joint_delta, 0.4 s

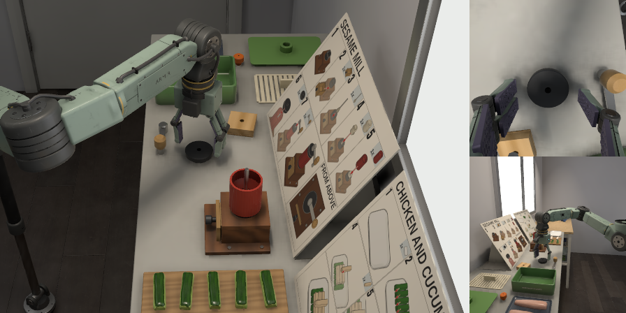R joints 28 108 -86 108 108 -88 163, 634 224 41, 0 0 -100, -99 -14 0, 79. Torso joints 556. Base. Camera 1185 -740 1006, -32 67 -67, 89 45 2

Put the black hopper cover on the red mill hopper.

R499487486508483512505500 B500500500
